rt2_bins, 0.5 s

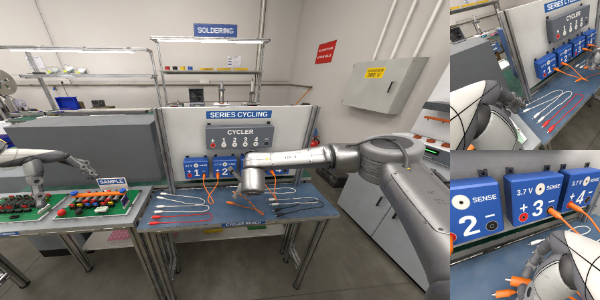R 671 -106 852, 28 43 -86, 70 -70 -13, 0, tips 18 39 121, 20 62 122, 7 48 68, -11 46 61. L 513 400 1060, -12 -32 -94, -94 34 1, 104, tips 9 10 133, 25 -112 135, 6 -113 135, -11 -113 131. Base. Camera 146 -6 1340, 90 -7 -44, -8 -100 0

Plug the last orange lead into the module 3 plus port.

0 139 104 150 136 140 57 255 128 126 130 128 130 130 128 128 128 127 129 127 128 128 128 128 128 128 0 128 128 128 128 128 128 128 128 128 128 128 128 128 128 128
